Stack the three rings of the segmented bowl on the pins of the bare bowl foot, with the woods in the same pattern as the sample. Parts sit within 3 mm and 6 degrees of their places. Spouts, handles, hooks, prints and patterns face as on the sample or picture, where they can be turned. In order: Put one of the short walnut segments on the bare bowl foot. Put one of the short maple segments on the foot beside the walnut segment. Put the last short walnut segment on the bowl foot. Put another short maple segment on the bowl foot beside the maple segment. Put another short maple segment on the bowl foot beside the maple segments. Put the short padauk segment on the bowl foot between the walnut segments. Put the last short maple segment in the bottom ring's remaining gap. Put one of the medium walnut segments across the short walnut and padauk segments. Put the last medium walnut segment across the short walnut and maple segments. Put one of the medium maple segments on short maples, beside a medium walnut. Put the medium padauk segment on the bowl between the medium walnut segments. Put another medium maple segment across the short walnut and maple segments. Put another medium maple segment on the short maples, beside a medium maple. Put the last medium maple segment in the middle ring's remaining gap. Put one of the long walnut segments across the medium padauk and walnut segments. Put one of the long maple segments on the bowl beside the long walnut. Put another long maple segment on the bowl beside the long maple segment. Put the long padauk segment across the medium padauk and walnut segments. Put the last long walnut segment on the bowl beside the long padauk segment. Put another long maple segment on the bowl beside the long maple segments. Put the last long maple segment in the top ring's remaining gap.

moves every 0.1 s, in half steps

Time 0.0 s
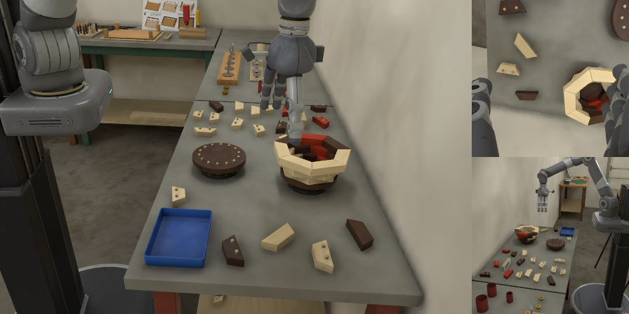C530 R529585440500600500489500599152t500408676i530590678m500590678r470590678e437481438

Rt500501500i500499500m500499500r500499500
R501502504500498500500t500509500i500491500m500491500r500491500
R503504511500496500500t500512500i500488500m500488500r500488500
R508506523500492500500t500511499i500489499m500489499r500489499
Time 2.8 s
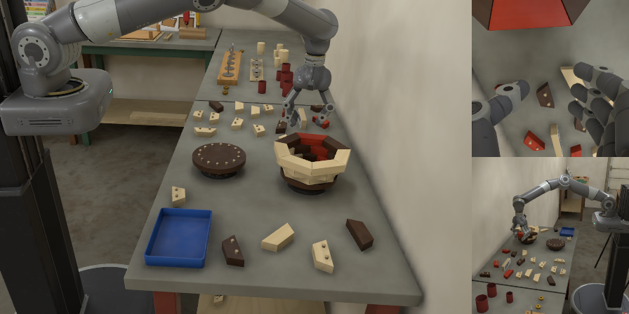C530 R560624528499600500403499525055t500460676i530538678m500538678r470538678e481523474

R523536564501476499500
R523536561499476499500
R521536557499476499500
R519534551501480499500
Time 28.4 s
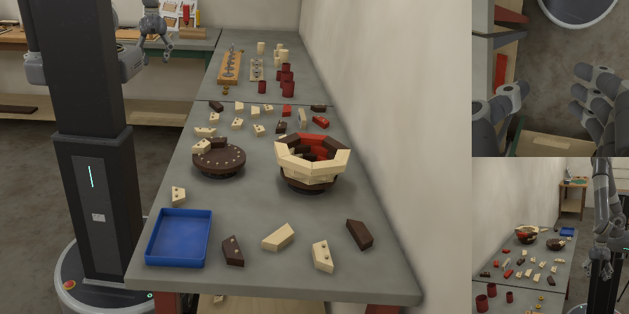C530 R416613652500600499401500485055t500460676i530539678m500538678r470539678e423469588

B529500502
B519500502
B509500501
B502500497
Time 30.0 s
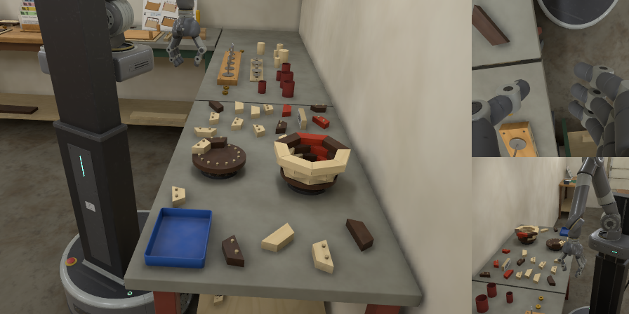C530 R454613642500600500403500525055t500460676i530539678m500538678r470539678e434469580

B500500422
B500500420
B500500419
B500500420
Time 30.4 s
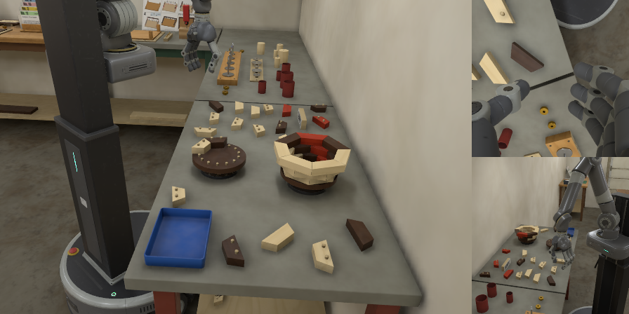C530 R471613624500600500413500548055t500460676i530539678m500538678r470539678e437469569

B500500421
B500500423
B500500426
B500500429
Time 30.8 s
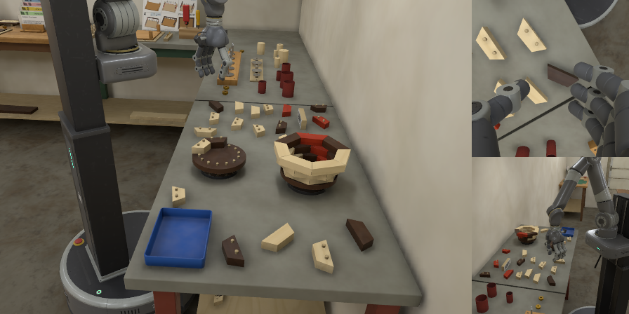C530 R482613603500600500427500568055t500460676i530539678m500538678r470539678e436469558

B500500434
B500500439
B500500445
B500500451
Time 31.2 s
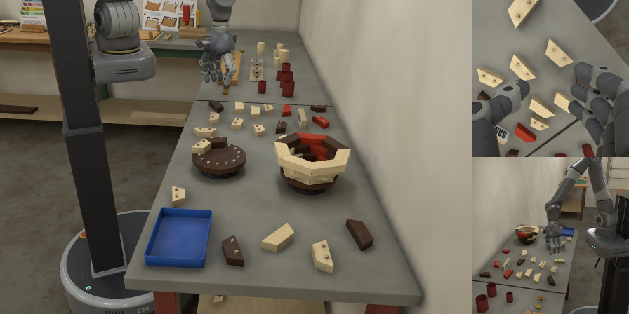C530 R488613585500600500441500581055t500460676i530539678m500538678r470539678e434469549

B500500458
B500500465
B500500473
R500500503 B500500481
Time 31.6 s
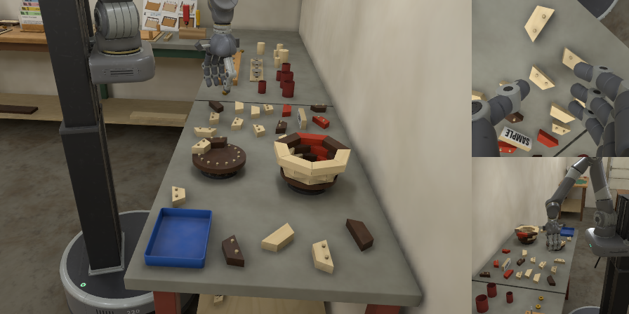C530 R490613574500600500451500587055t500460676i530539678m500538678r470539678e432469544

B500500489
hold
hold
R510500504 B500500500
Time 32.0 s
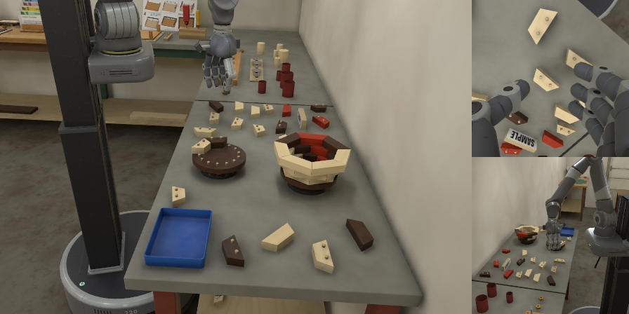C530 R490613572500600500452500588055t500460676i530539678m500538678r470539678e432469544

R522502512500502500500
R546504522500506500500
R570506533501508499500
R584508541501510499500
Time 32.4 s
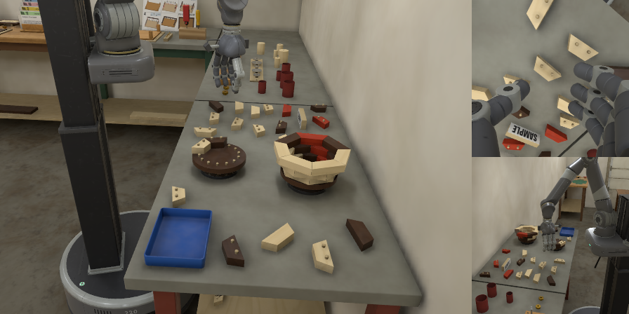C530 R500613577500600501456500590055t500460676i530539678m500538678r470539678e441473542

R591510543500510497500
R592512544500510497500
R592514544500510497500
R592516544500510497500
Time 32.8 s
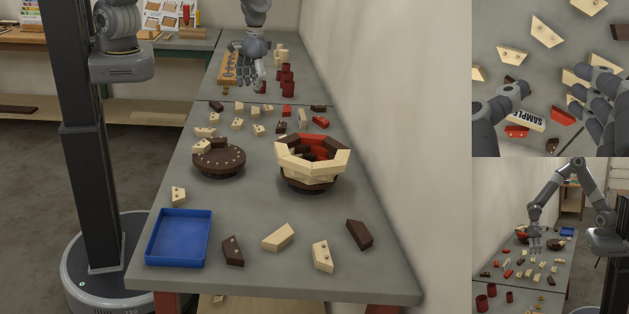C530 R520616587501600501463500593055t500460676i530539678m500538678r470539678e459482543

R592518544500512497500
R592518544500512497500e567554521
R590520544502510496500
R591522543502510496500
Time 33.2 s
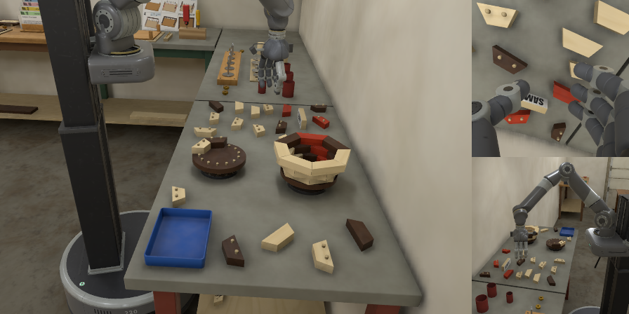C530 R541621597502600501471500596055t500460676i530539678m500538678r470539678e475494548

R591522543500510497500
R590524544500510497500
R590526544502510496500
R591528543502510496500
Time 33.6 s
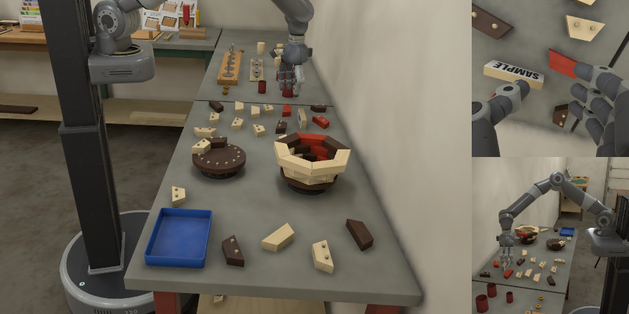C530 R561626607502600501479500598055t500460676i530539678m500538678r470539678e488509558

R590530542502510496500
R587530542500508497500
R581530539500508497500
R571528534500508494500
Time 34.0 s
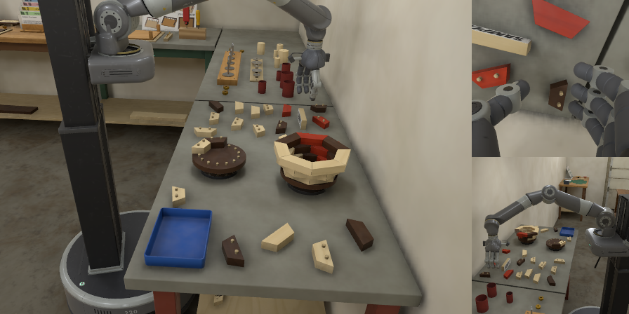C530 R580633616503600501486500599055t500460676i530539678m500538678r470539678e497528572

R563524528500506494500
R553518524502506496500
R539514518
R524508510500502497500
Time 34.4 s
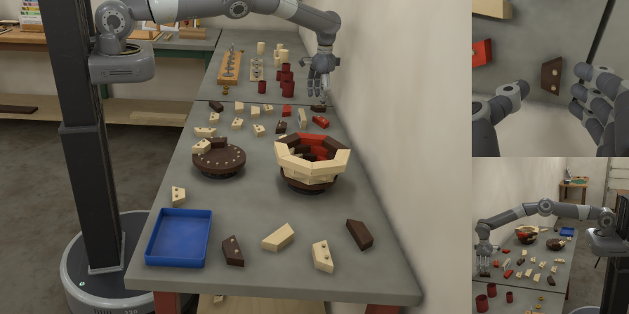C530 R591638622504600501491500600055t500460676i530539678m500538678r470539678e500545584

R511504503
hold
R500500500500500500500
hold
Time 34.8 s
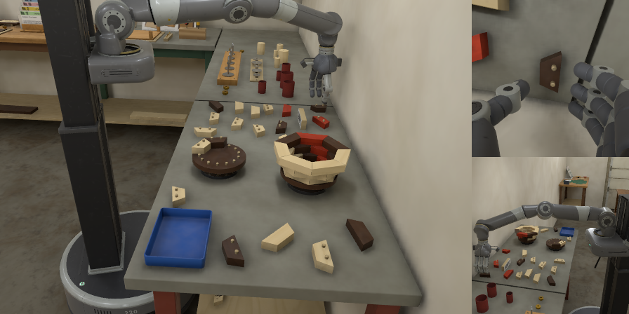C530 R593639622505600500491500600055t500460676i530539678m500538678r470539678e500548585

hold
R499514499t500505500i500495500m500495500r500494500
R497530500
R497540500t500505500i500495500m500495500
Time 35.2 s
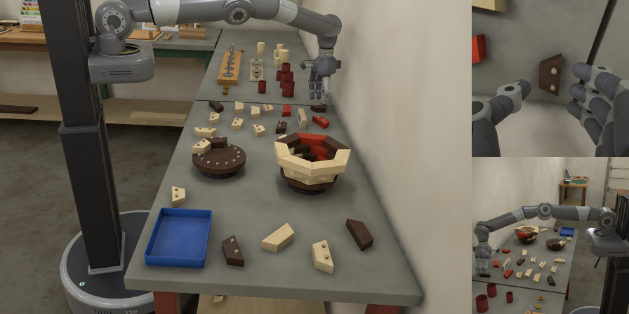C530 R592642622505600500491500600050t500462676i530535678m500535678r470535678e500549585

R500540500t500505500i500495500m500495500r500494500
R499534499t500505500i500495500m500495500r500494500
R500524500t500505500i500495500m500495500r500494500
R501510499t500505500i500495500m500495500r500494500
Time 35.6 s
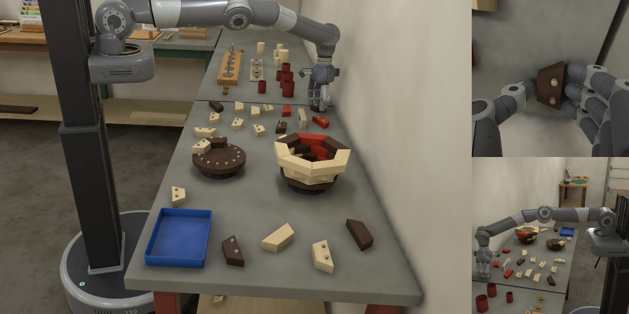C530 R592649622505600500491500600039t500468676i530530678m500530678r470528678e500554586

Rt500505500i500495500m500495500r500494500
Rt500505500i500495500m500495500r500494500
Rt500502500i500495500m500495500r500494500
Rt500500499i500499500m500499500r500499500
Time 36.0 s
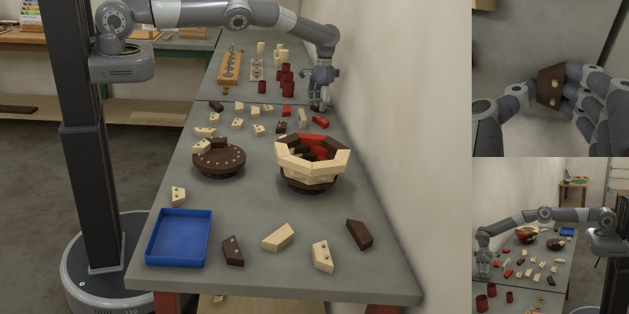C530 R592650622505600500491500600031t500470676i530526679m500525678r470524679e500554586

R500496500t500511496i500495498m500496498r500494497
R500490500t500522492i500490496m500491497r500490496
R497480497500502500500t500530488i500486495m500487495r500485494
R488468484500508500500t500528489i500486495m500487496e501452466
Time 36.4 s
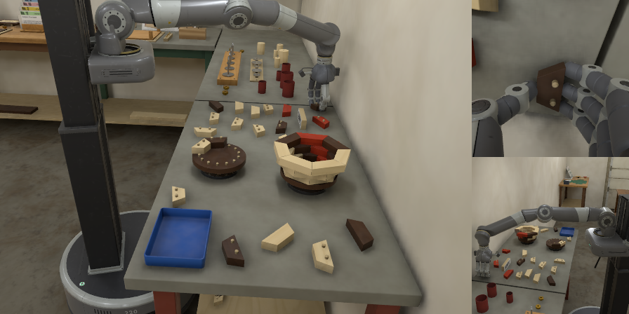C530 R592648622505600500492500600028t500472675i530525678m500524678r470523678e500552585

R478458468500512500500r500485495
R466460447500518500500
R453468434501526501500
R446476424501530501500
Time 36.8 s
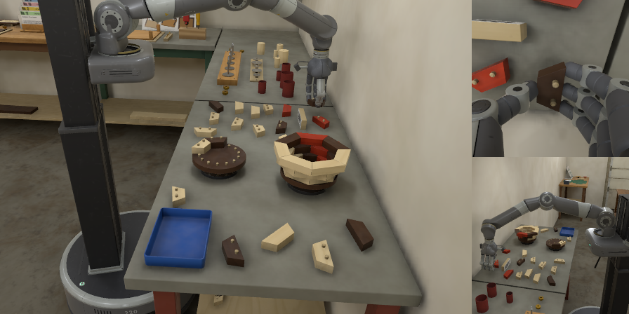C530 R585640611506600500506500600028t500473675i530525678m500524678r470523678e499533571

R442480420501532501500
R442484420500532503500
R442486420499532501500
R444488418499532501500e466446444
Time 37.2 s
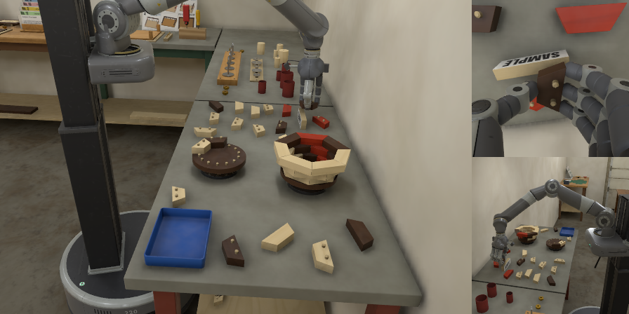C530 R572636593506600498531500595028t500473675i530525678m500524678r470523678e492516557

R442488417500532503500e464450445
R442490417501532501500
R442492420501532501500
R442490420500532503500
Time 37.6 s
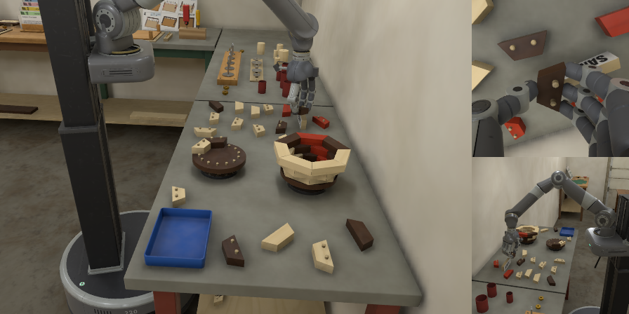C530 R559634575505600498554499584028t500473675i530525678m500524678r470523678e483505546

R444490418499532501500
R444492415499532501500
R442492417501532501500
R442494417501532501500
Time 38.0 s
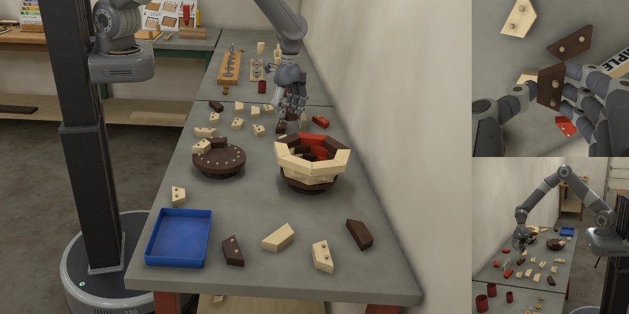C530 R547632556504600497573499568028t500473675i530525678m500524678r470523678e473496539

R442496417499534501500
R442496420499534501500
R444496418499532501500e460480469
R442496417500532500500e460484469
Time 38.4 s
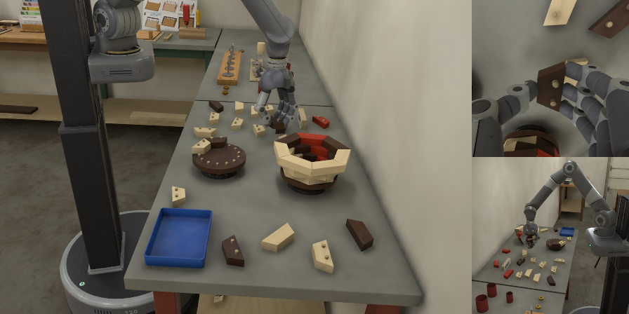C530 R534631537503600495588500547028t500473675i530525678m500524678r470523678e464490533

R442498417501532501500
R444500418500532503500
R444502418499532501500
R444502418500532500500
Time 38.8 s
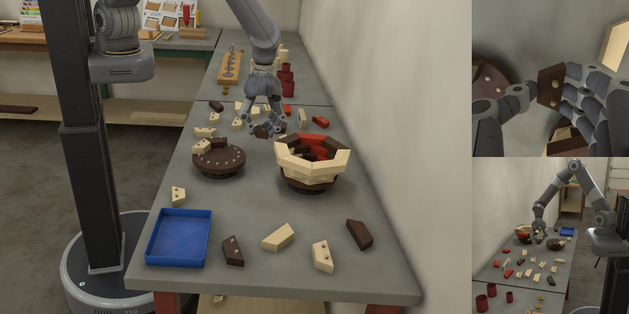C530 R521631519501600495597500524028t500473675i530525678m500524678r470523678e456487528

R442502417500532500500
R445502422499530501500
R453504434499526501500
R469504453500518500500
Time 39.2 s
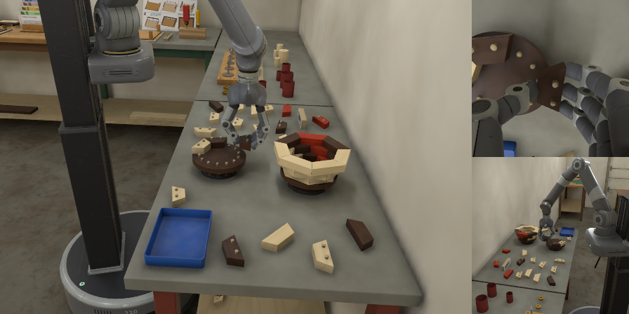C530 R509631502500600495600500501028t500473675i530525678m500524678r470523678e450485523

R481502471500512500500
R492500489
hold
hold
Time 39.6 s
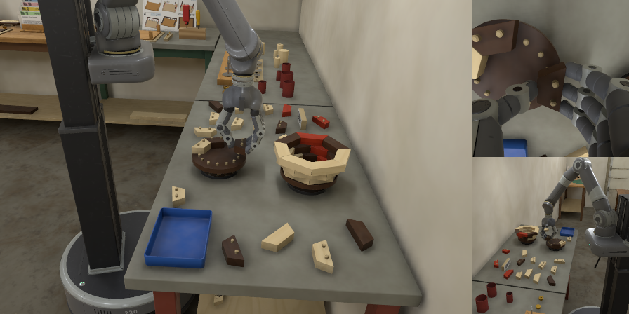C530 R507632498500600495600500495028t500473675i530525678m500524678r470523678e448485522

R496508498499498499500
R492516500500496497500
R493516501501496499500
R497512500
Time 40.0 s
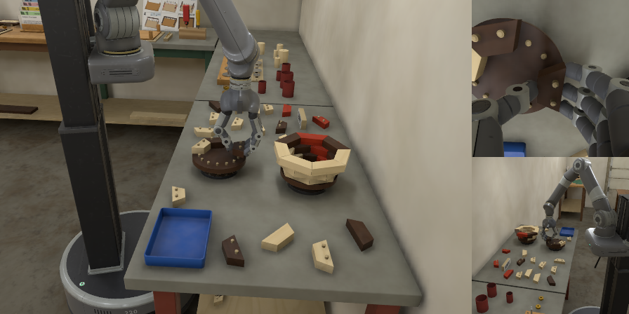C530 R505634498501600495600499498028t500473675i530525678m500524678r470523678e449486521

R500510500
R501512501
R501514501
R500514500
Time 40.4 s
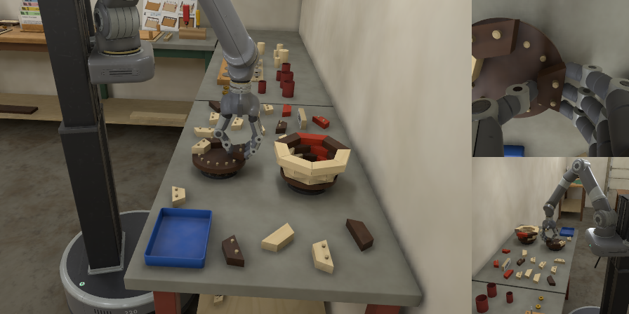C530 R506637498501600495600499498028t500473675i530525678m500524678r470523678e450488520

R499514499
R499516499
hold
hold
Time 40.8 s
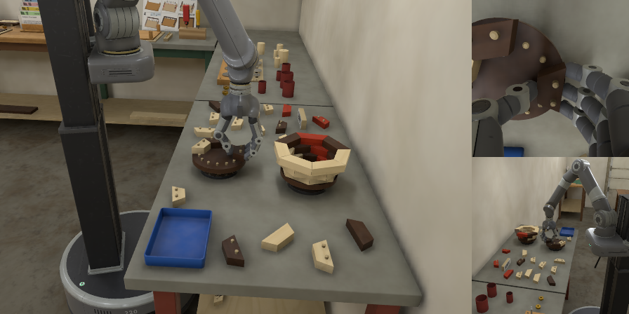C530 R506638498501600495600498498028t500473675i530525678m500524677r470523678e451488520

R499508499
R497502500
hold
R500502500
hold
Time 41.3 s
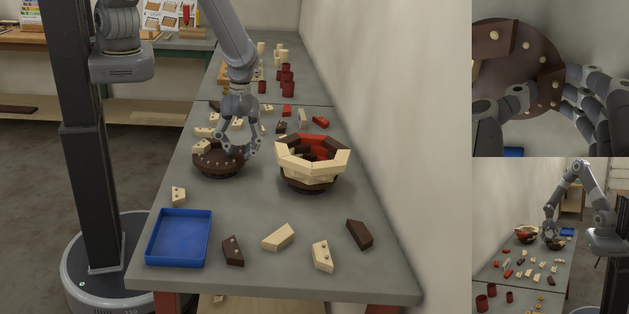C530 R506638498501600495600499498028t500473675i530525678m500524678r470523678e450488520

hold
Rt500513496i500492498m500493498r500492498
R499500499t500499500i500499500m500499500r500499500
R499498499t500499500i500501500m500501500r500501500
R497496500t500498500i500503500m500503500r500503500
R499490501500502500500t500497500i500504500m500504500r500504500
R500482506500506500500t500492500i500508500m500509500r500511500
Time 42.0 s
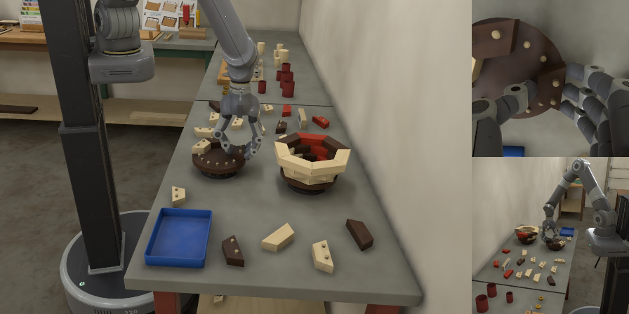C530 R506636498501600495600499497034t500470675i530528678m500527678r470526678e450487520

R505476517500520500500t500489500i500511500m500512500r500513500e494486514
R511472529500536500500t500492500m500509500
R513476540500552500500t500495500i500505500
R514484550501562501500
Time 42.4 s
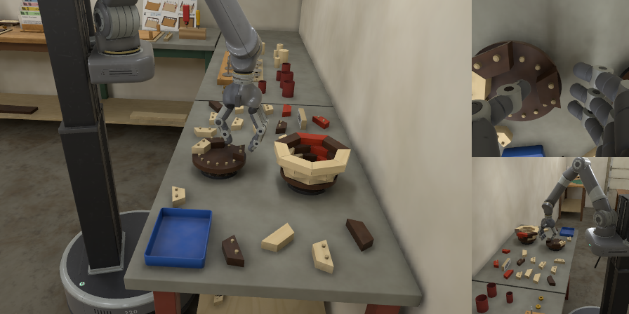C530 R507631504500600495596498471054t500461676i530538678m500538678r470538679e450484526

R517488553503568500500
R517490556501570499500
R517494556501570499500
R517500556501570499500
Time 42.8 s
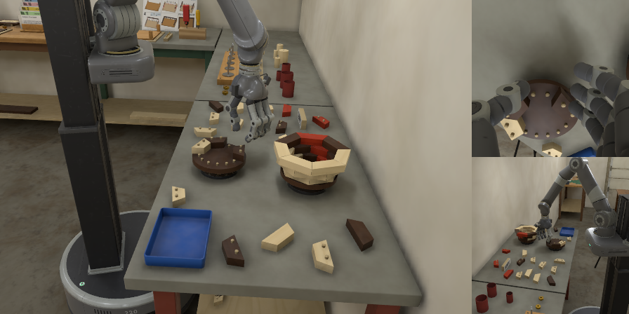C530 R511629516498600497567499426055t500460676i530538678m500538678r470539679e455481536

R516504554503570500500
R516506554501570501500
R517508556500572500500e520502536
R516508557500570497500
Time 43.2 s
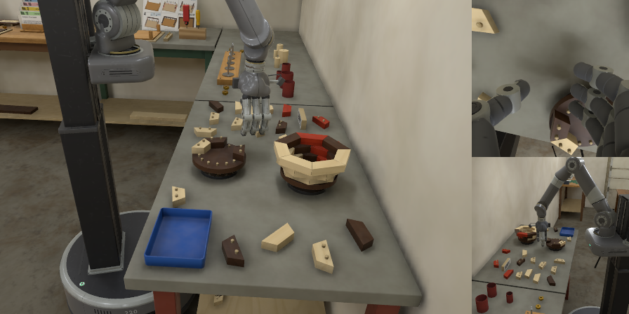C530 R515630528497600499518499402055t500460676i530538678m500538678r470539679e460482545

R516508554500570497500
R516508554501570499500
R517508556501570499500
R517510556499570499500
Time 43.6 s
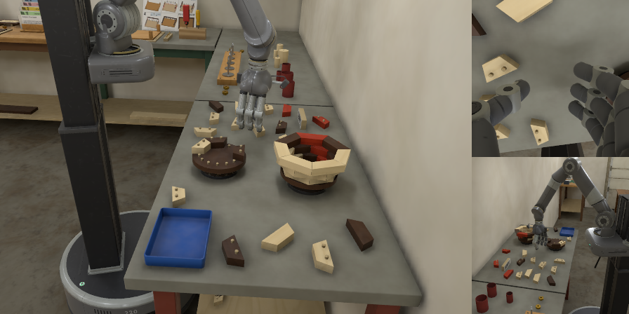C530 R518632541498600501464500407055t500460676i530538678m500538678r470539679e464483555

R516512554499570499500
R516514554499570499500
R516516554499572499500
R517516556499570499500
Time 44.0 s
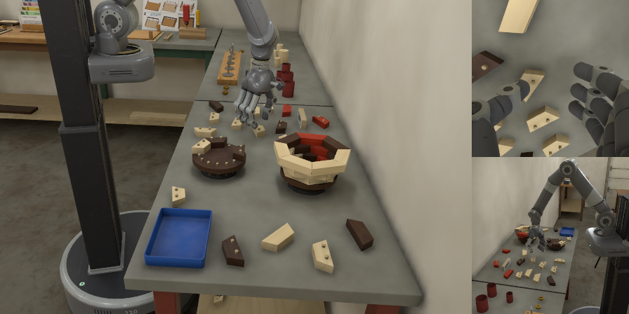C530 R522635553499600500420499440055t500460676i530538678m500538678r470539679e468485568

R516516551499564499500e515514544
R512516544499556499500e511512537
R508510528501540499500e506510530
R505506517501522499500e504506518
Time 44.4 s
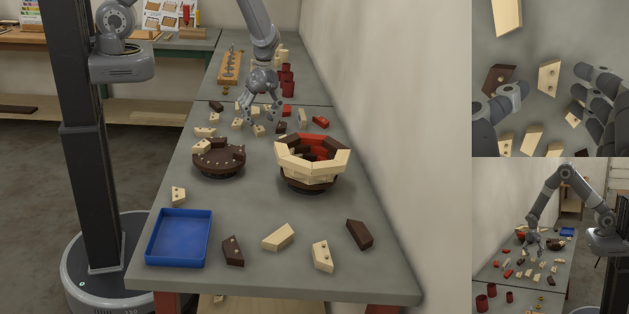C530 R525638563500600500402500478055t500460676i530538678m500538678r470539679e471488577

R503502509500508500500
R499500501500502500500
hold
R500500500
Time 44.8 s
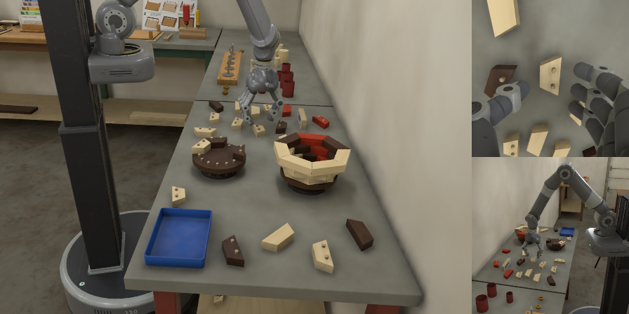C530 R525639564500600500402500482055t500460676i530538678m500538678r470539679e471488578

R500502500t500504500i500496500m500496500r500495499
R499514499i500495500m500495500r500494499
R497528500t500505500i500495500m500495500
R499538499t500505500i500495500m500495500r500495500
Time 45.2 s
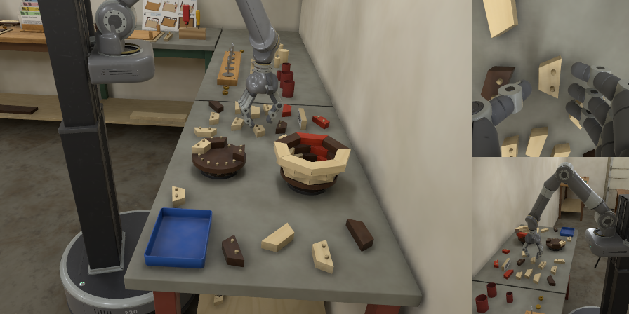C530 R525642564500600500402500482048t500463676i530534678m500534678r470534678e473490578

R499540499t500505500i500495500m500495500r500496500
R500532500t500504500i500495500m500495500r500496500
R500522500t500504500i500495500m500495500r500496500
R500510500t500504500i500495500m500495500r500496500
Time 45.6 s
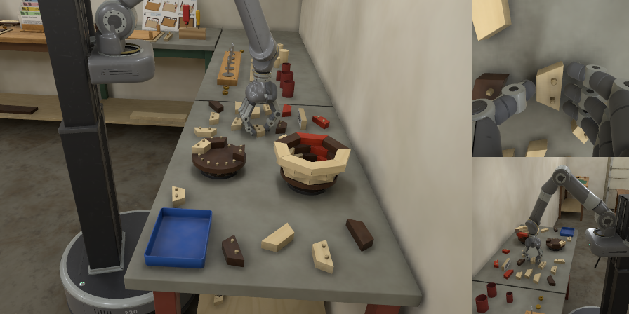C530 R525649563500600500402500482037t500468676i530529678m500528678r470530678e477494577

Rt500504500i500495500m500495500r500496500
Rt500504500i500495500m500495500r500496500
Rt500499500i500495500m500499500r500496500
Rt500499500i500499500m500501500r500496500
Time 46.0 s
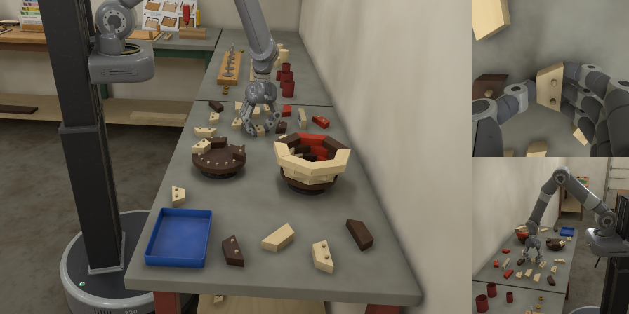C530 R525649563500600500402500482032t500469676i530524679m500525678r470525678e477495577

R500496500t500505499i500497499m500497499r500499500
R499488499t500517495i500493497m500492497r500495498
R496480496t500526491i500487496m500486496r500490497
R488464481500498500500t500528488i500486495m500485495r500487495
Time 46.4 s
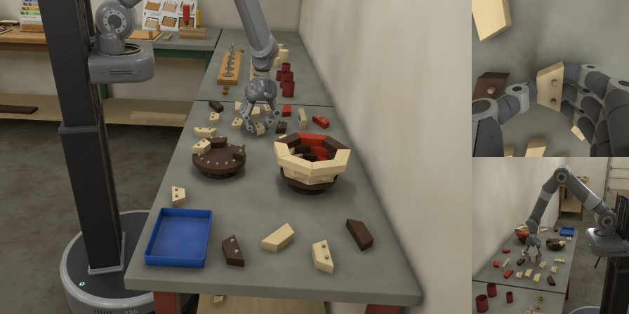C530 R524646563500600500402500482028t500472675i530523678m500524678r470525678e476493577

R478452466500496500500t500527489i500485495r500486495
R462452445500494500500m500484495
R449460430500494500500
R445466420500494500500e460466447
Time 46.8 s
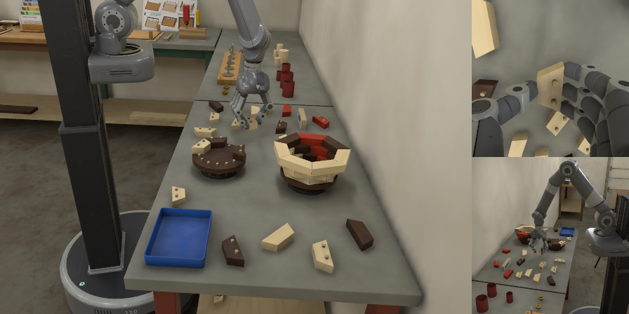C530 R515636549501600500403501478028t500473675i530523678m500524678r470524678e467484571

R444470415500494503500e460470447
R441470415500492503500
R442472420500492500500
R444474418500494500500
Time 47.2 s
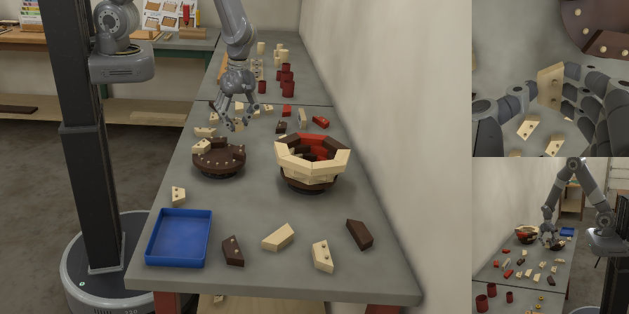C530 R502630531501600500404501472028t500473675i530523678m500524678r470524678e457478559

R442478414499494501500
R442486414499492501500
R441492415499492501500
R441496415499492501500
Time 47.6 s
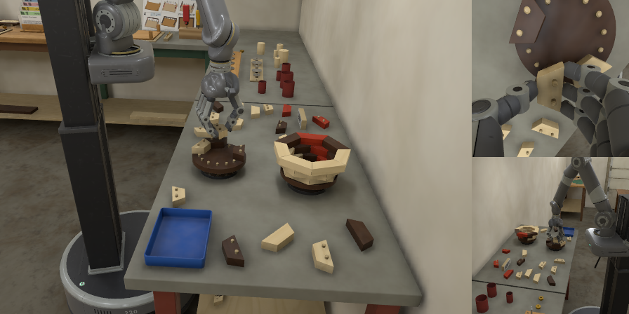C530 R489627511500600500406500466028t500473675i530523678m500524678r470524678e450475550

R441500415501494501500
R447504421501494501500
R452506430499494501500
R467506451
